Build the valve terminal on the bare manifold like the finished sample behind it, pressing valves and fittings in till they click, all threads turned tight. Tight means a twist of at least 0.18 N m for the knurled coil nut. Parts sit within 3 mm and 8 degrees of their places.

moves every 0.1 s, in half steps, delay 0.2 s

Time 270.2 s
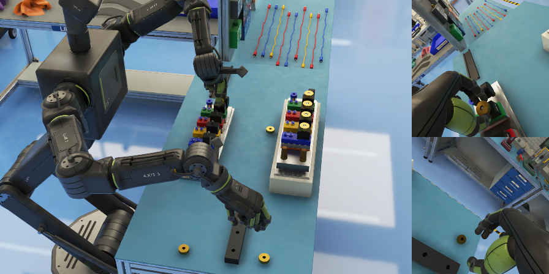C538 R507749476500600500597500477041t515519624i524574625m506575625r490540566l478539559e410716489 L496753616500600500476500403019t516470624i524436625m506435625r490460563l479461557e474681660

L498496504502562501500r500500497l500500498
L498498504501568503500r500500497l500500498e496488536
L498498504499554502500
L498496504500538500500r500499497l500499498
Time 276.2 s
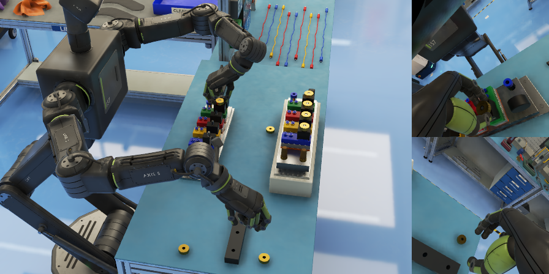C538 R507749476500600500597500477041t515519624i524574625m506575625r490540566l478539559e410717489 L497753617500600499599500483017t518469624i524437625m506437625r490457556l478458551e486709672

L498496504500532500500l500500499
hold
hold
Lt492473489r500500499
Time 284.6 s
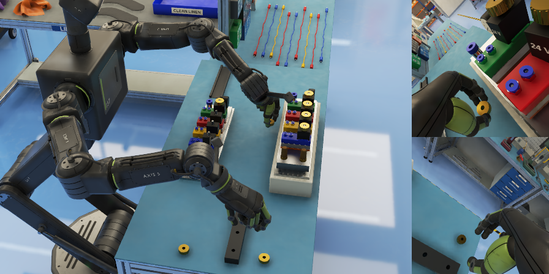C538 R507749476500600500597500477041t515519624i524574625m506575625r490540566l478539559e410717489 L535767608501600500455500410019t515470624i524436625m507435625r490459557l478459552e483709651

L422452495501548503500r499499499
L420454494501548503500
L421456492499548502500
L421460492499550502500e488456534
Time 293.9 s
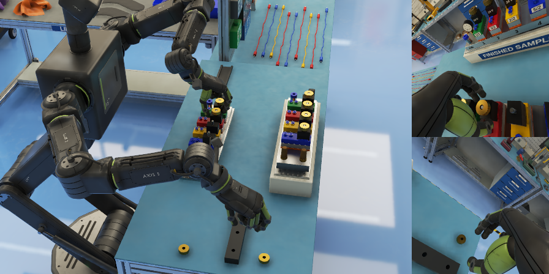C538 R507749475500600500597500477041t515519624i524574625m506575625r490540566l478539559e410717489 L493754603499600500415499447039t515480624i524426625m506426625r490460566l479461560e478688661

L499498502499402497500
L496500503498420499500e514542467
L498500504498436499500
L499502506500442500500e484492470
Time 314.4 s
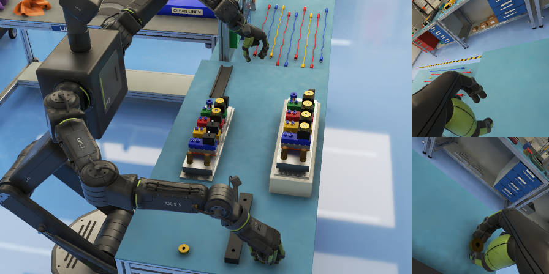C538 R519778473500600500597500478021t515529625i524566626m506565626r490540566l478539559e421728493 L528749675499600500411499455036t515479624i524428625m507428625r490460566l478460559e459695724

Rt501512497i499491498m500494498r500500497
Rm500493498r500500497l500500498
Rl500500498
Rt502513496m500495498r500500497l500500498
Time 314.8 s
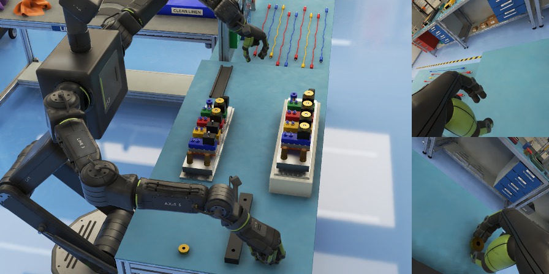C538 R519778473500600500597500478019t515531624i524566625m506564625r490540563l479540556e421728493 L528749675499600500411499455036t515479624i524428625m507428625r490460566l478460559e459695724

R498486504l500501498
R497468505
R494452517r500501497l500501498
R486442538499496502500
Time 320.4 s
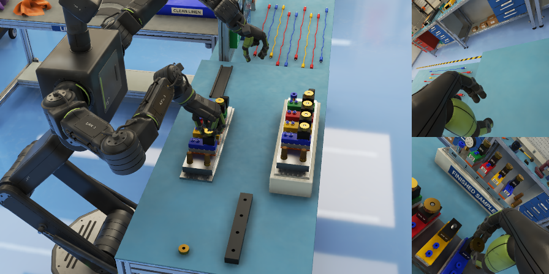C538 R486754574500600500599500487018t514530624i523564625m506563624r490543556l478542551e436712504 L528749676500600499411499455036t515479624i524428625m507428625r490460566l478460559e459695724

hold
hold
R513502511499500502500t503510498i500494499m500497499
R530502520t501503500i500498500m500499500
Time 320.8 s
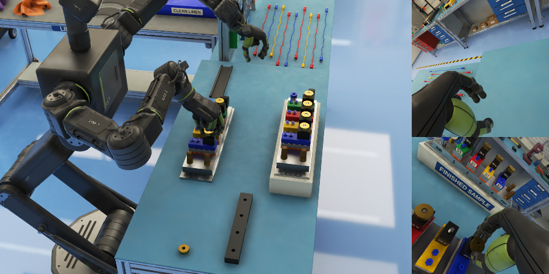C538 R486754574500600500597500478018t513530624i523564625m506563624r490543556l478542551e438712506 L528749676499600499411499455036t515479624i524428625m507428625r490460566l478460559e459695724

R542502514t501501499i500503500m500502500
R548502497t501502499i500508501m500505501e507496508
R541500476t498501498i500508500m500507500e493498492
R524498461t497493500i500511501m500511501r500498503l501498504
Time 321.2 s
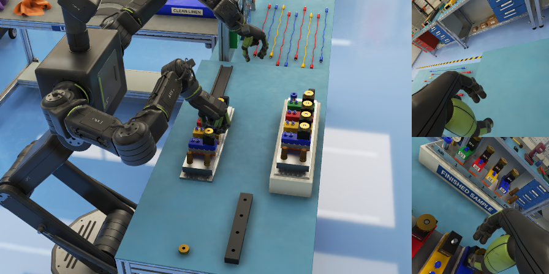C538 R494755577499600500597501478025t516524625i523564624m506564624r490543556l478542551e442711510 L528749676500600499411499455036t515479624i524428625m507428625r490460566l478460559e459695724

R499498457t497490500r500498506l500499503
R479498465t496488500i501506501m500507501r500499505l501498506
R465500485t495485500r500500503
R460500505t495483501r500500502l500500502
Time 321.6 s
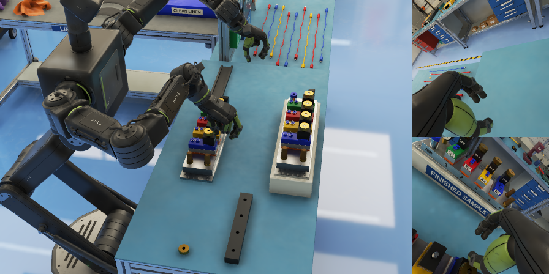C538 R496754569499600500597500477033t517527623i523575625m506575625r490541561l478540554e438712506 L529749675499600499411499455036t515479624i524428625m507428625r490460566l478460559e459695724

R466500523t499482501i500501500r500500502l500500502
R482498531t502488501r500500502
R505498531t503500501r500500502
R519498525t503507501r500500502l501500502
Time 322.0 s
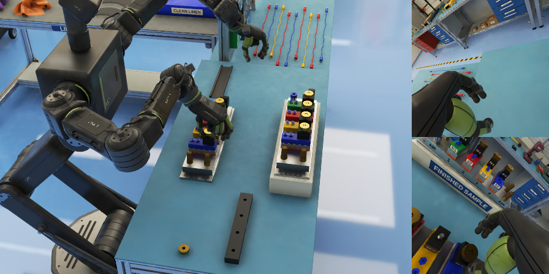C538 R490754573499600500597500478052t512509624i524576626m506576625r490541563l478539558e438712506 L528749675500600499411499455036t515479624i524428625m507428625r490460566l478460559e459695724

R526500511t502509500
R529498496t501508500r500499501
R524498478t500508499r500499501
R516498463t498509499
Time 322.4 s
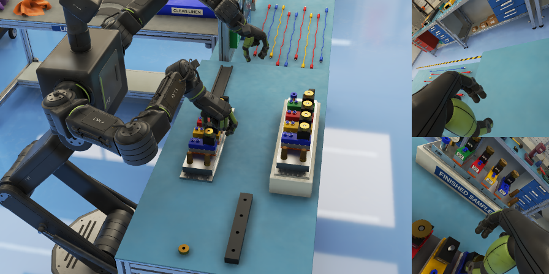C538 R495755576499600500597501478050t517511625i524576626m506576625r490541565l479539559e442712510 L528749676499600499411499455036t515479624i524428625m507428625r490460566l478460559e459695724

R495498460t495508499
R476500463t491504500e471498472
R463502480t489498500e477492480
R458502499t490491501e490496493
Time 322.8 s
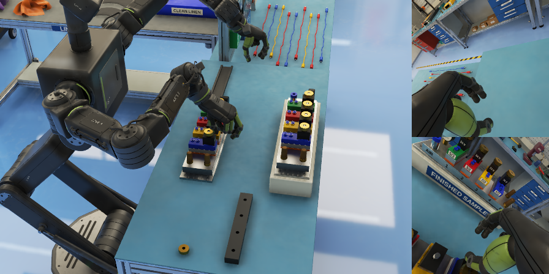C538 R496754570500600500597500477033t520528623i524576626m506576625r490540566l479539560e438712506 L529749676499600499411499455036t515479624i524428625m507428625r490460566l478460559e459695724

R465502521t494488501
R480500532t499486502
R500498536t504489501
R516498530t507493501
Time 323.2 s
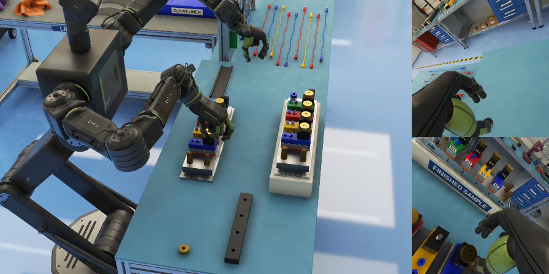C538 R490755572499600500597501477042t506519623i524576626m506576625r490540566l479539560e438712506 L528749675500600500411499455036t515479624i524428625m507428625r490460566l478460559e459695724

R528498516t509498501
R532498498t509504501
R528498480t507508500
R517498466t503512500
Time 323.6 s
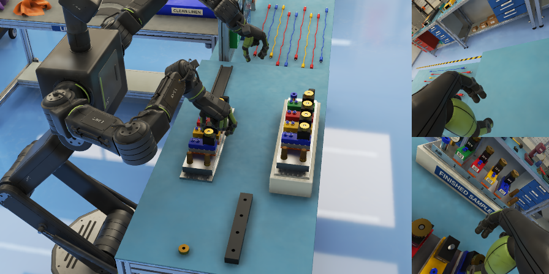C538 R495755576499600500597501478056t515506625i524576626m506576625r490540566l479539560e442712510 L528749676499600499411499455036t515479624i524428625m507428625r490460566l478460559e459695724

R495498460t498513500
R477500462t493511500
R465500476t490505500
R458502495t487496501
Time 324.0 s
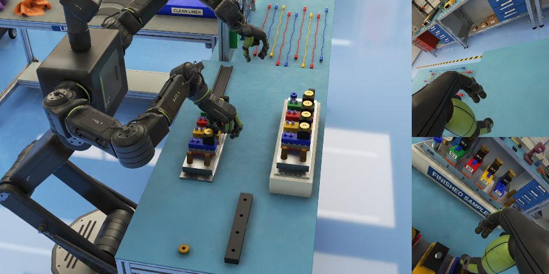C538 R496754571500600500597500477036t529525624i524576626m506576625r490540566l479539560e439713506 L529749676499600499411499455036t515479624i524428625m507428625r490460566l478460559e459695724

R462504514t484488501
R471506528t485482503i500497500m500498500
R472504531t487474504e514492516
R466502523t493467506
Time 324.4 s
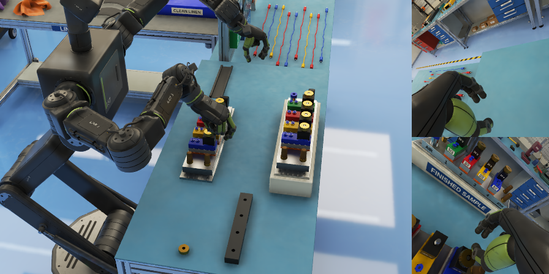C538 R492754572500600500597500476018t513543618i524576626m506576625r490540566l479539560e439712506 L529749675499600500411499455036t515479624i524428625m507428625r490460566l478460559e459695724

R462502513t498460507
R462500508501490503500t501453507
R471504508501454503500t506452505
R495502502500418500500t510488501
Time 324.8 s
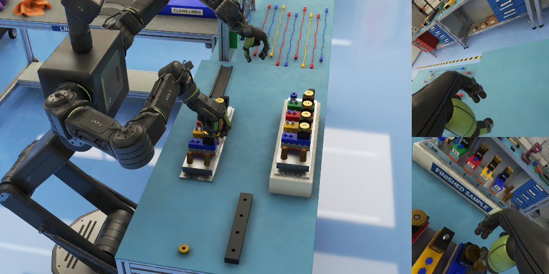C538 R487754574499600500598500480042t504517624i524573626m506574625r490540566l479539560e438711506 L528749675500600500411499455036t515479624i524428625m507428625r490460566l478460559e459695725

R503500495500402500500t508512501e442524451
R504500493501402498500t506520501
R500496496502406496500t503516500
R498494499502408496500
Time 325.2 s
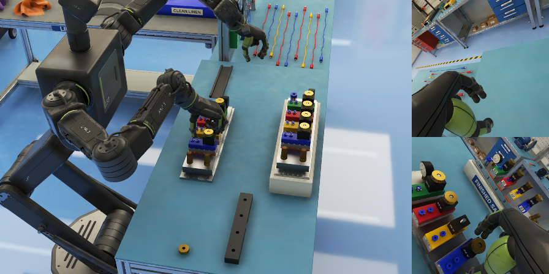C538 R486755574499600498590502545047t514512625i524573626m506574625r490540566l479539560e428716498 L529749675499600499411499455036t515479624i524428625m507428625r490460566l478460559e459695724

R500496500501408498500
R500498500501406498500
R500498500501402498500
R498498499500398500500
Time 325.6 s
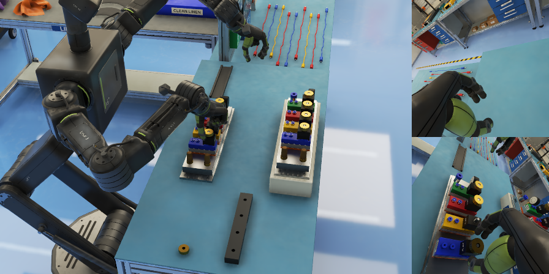C538 R487754574500600499540501592039t515520624i524573626m506574625r490540566l479539560e429722498 L528749676500600499411499455036t515479624i524428625m507428625r490460566l478460559e459695724

R497498501498396499500
R497500501499394497500
R497500501501394498500
R497500501500394500500e560482572
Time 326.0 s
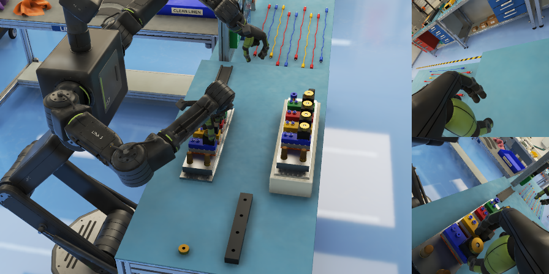C538 R487754574501600500464500593039t515520624i524573626m506574625r490540566l479539560e442726509 L529749675499600500411499455036t515479624i524428625m507428625r490460566l478460559e459695724

R497500501498394499500e548446570
R497498501497396496500e540422569
R496498498499396497500e529414568
R496498498499394497500e518400571
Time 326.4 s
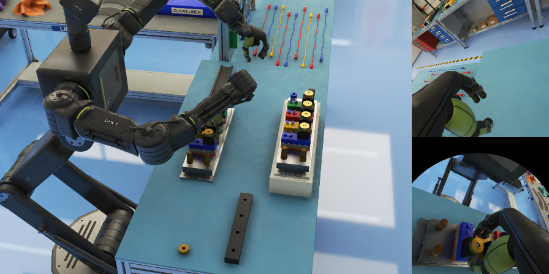C538 R487755575500600500408500539039t515520624i524573626m506574625r490540566l479539560e453716524 L529749676499600499411499455036t515479624i524428625m507428625r490460566l478460559e459695724

R496500498500412500500e507414562
R497498496500452500500
hold
hold
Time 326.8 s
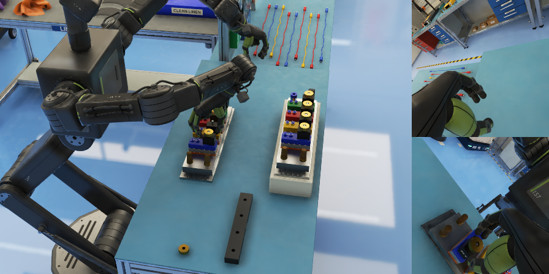C538 R486754575500600500402500480039t515520624i524573626m506574625r490540566l479539560e455700536 L528749676499600499411499455036t515479624i524428625m507428625r490460566l478460559e459695724

hold
R498496499t500508500i500490500m500490500
R496494498t500511500i500487500m500488500e499490506
R497494496t500511500i500487500m500487500
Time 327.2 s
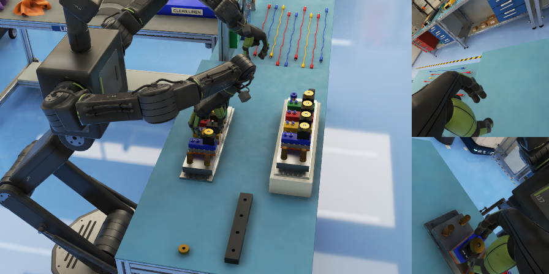C538 R487754574500600501402500480037t515521624i524572626m506573626r490540566l479539560e455700535 L529749675499600499411499455036t515479624i524428625m507428625r490460566l478460559e459695724

Rt500510500m500494500
R499498497500500500500t500500499i499496499m500499500
R499498497500502500500t501505498i499495498m500497498r500500499l500500499
R498498499500512500500t501510497i498492497m499495497r500500497l500500497
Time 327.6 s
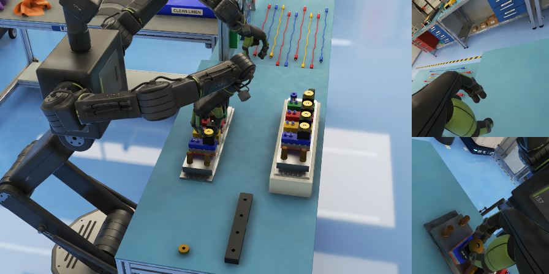C538 R486754574500600501402500480020t515528625i524563627m507563626r490540566l479539560e455699536 L528749676500600499411499455036t515479624i524428625m507428625r490460566l478460559e459695724

R498498499500526500500t502513497i499491497m499493497
R498498499500540500500r500500497
R498498499500552500500r500500497l501501498e491500478
R498496499500562500500m500495498l501501498
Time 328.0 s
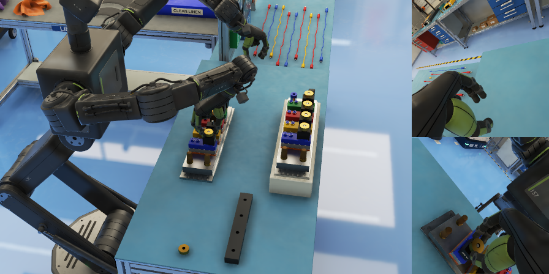C538 R486754574500600500400500497018t514529624i525563626m506562625r490540563l479539557e454700534 L529749676499600499411499455036t515479624i524428625m507428625r490460566l478460559e459695724

R498496499500568500500r500500497l501501498
R496496498500576500500r500501497l500500498e472496453
R498496499500584500500
R498496499500588500500r500501497l500500498e459518430
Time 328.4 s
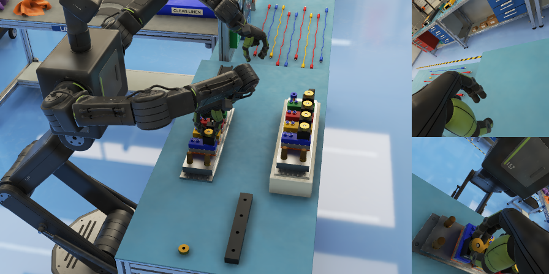C538 R486754574500600499412500547018t514529624i525563626m506562625r490540560l479540554e450699525 L529749676499600499411499455036t515479624i524428625m507428625r490460566l478460559e459695724

R498496499503592499500
R498496499503594499500
R497494501500594500500r500501499l500501498
R497496501500594500500
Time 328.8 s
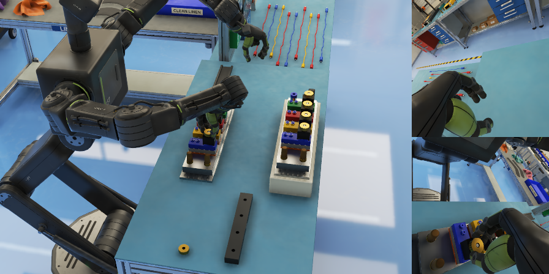C538 R487754574500600500462500592018t514529624i525563626m506562625r490541557l479540552e439701510 L529749675499600499411499455036t515479624i524428625m507428625r490460566l478460559e459695724

R497496501502594501500e437464465
R497494501502594501500t503512496i497491497r499501499
R499494502500592500500
R499496502501584498500e458418522
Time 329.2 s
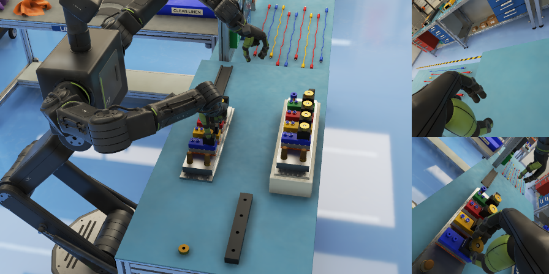C538 R486754574499600499531501595018t514529624i525563626m506562625r490542556l478541551e426694502 L529749675499600499411499455036t515479624i524428625m507428625r490460566l478460559e459695724

R499496502501574498500
R499496502500568500500e478394572
R499496502500560500500
R499496502500552500500e490420584
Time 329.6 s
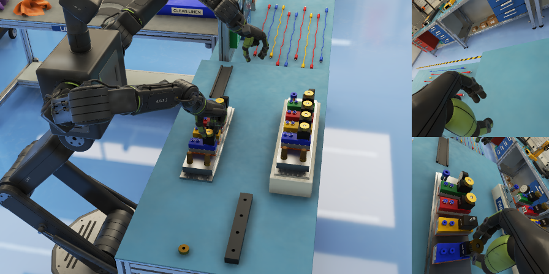C538 R487754574500600500578500562019t514528624i523562626m506561625r490542556l478541551e418675511 L528749675499600500411499455036t515479624i524428625m507428625r490460566l478460559e459695724

R497496501499550502500e498454559
R497496501499554502500e507480535
R497498501499562502500e519500516
R499498502498570499500e534518503
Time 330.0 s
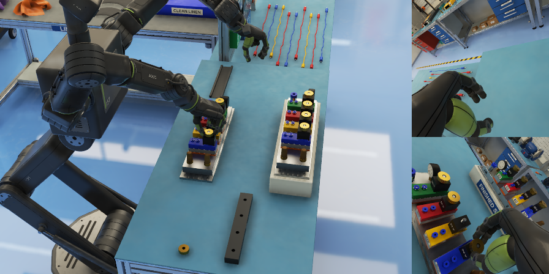C538 R487754574499600500596501527019t513529624i523562626m506562625r490542556l478541551e417663524 L529749676499600499411499455036t515479624i524428625m507428625r490460566l478460559e459695724

R499498502498580499500e549528504
R500496500500588500500t506512497r500501500e560530519
R500498500499594502500
R500498500497596501500
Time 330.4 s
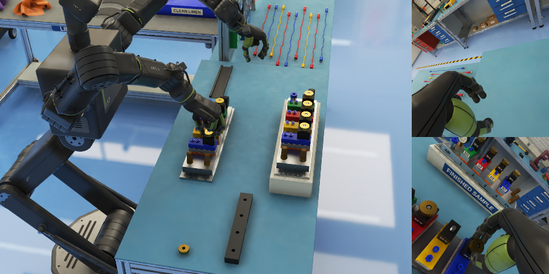C538 R487754574500600501595500470018t513529624i523562626m506562625r490543556l478541551e426668525 L528749675499600500411499455036t515479624i524428625m507428625r490460566l478460559e459695724

R499498502497596501500e554508571
R500498500499596502500e567546535
R500498500499596502500e569558523
R497498496498594504500t506511498i499494499m500494498
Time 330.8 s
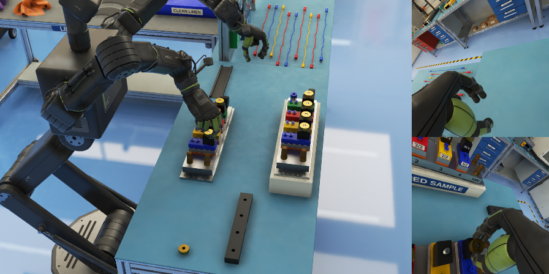C538 R487754574501600501553500415019t513529624i523561625m506563625r490543556l478541551e437671538 L528749676500600499411499455036t515479624i524428625m507428625r490460566l478460559e459695724

R495498497499564502500t503509498i500498499m500494498
Rt504511497m500493497
Rt501511497i500498499m500491496
Rt499511497i499497499
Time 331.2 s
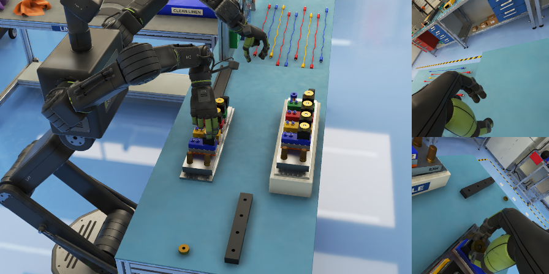C538 R488754574501600500509500400017t518530624i523559625m506565626r490543556l478541551e444676543 L529749676499600499411499455036t515479624i524428625m507428625r490460566l478460559e459695724

R496498498500500500500
Rt497510497
hold
hold
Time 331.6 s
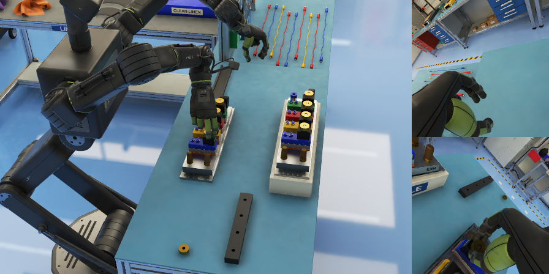C538 R488754574501600500508500400018t518529624i523559625m507565626r490543556l478541551e445676543 L529749676499600499411499455036t515479624i524428625m507428625r490460566l478460559e459695724

hold
Rt499505499i500499500m500496499
Rt500499500i500501500m500501500
Rt500498500i500503500m500503500
Rt500496500i500505500m500504500
Rt499491500i500512500m500509499r500498502l500499502
Rt497490500i500513500m500507500r500498504l500499503
Rt497494500i500509500r500498507l501498506
Rt498499500l500500504
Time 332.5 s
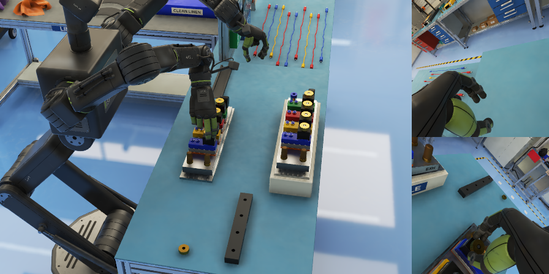C538 R487754574501600500508500400031t518523624i524568625m507571625r490542557l478541552e444676543 L528749676499600499411499455036t515479624i524428625m507428625r490460566l478460559e459695724

Rr500500503l500500502
R496498500i500499500r500500502l500500502
Rr500500502
hold
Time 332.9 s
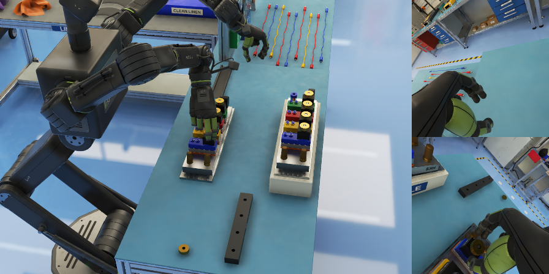C538 R487754574501600500508500400039t515520624i524574625m507574626r490541563l478540556e444676543 L529749676499600499411499455036t515479624i524428625m507428625r490460566l478460559e459695724

R495500497501500503500r500500502l501500502
R490500497
R490498497502476501500r500499501
R494498499500436500500l500499501
